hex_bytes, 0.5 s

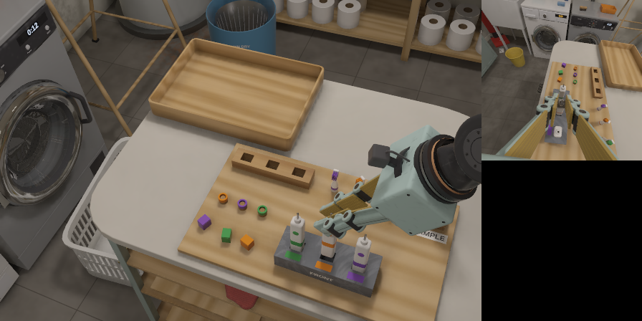R 94 779 490, -52 82 24, 40 -1 91, 19. Camera 1839, -6 78 62, 100 8 0

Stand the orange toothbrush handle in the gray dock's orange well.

7DD7F7832800800800EFB
